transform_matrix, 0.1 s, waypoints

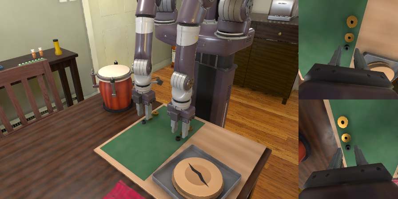R 403 27 58, 0 0 -100, -12 99 0, 38. L 377 211 56, -1 0 -100, -11 99 0, 38. Base. Camera 895 634 597, -56 -65 -51, -75 67 -3
right matrix: -0.993 -0.120 0.002 0.403 -0.120 0.993 -0.001 0.027 -0.002 -0.001 -1.000 0.058; gripper: 0.038
left matrix: -0.994 -0.113 -0.013 0.377 -0.113 0.994 -0.004 0.211 0.014 -0.002 -1.000 0.056; gripper: 0.038
base: 0.000 0.000 0.000

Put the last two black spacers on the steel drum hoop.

right matrix: -0.993 -0.115 0.004 0.403 -0.115 0.993 0.005 0.028 -0.004 0.005 -1.000 0.054
left matrix: -0.994 -0.109 -0.008 0.377 -0.109 0.994 -0.002 0.210 0.008 -0.001 -1.000 0.053
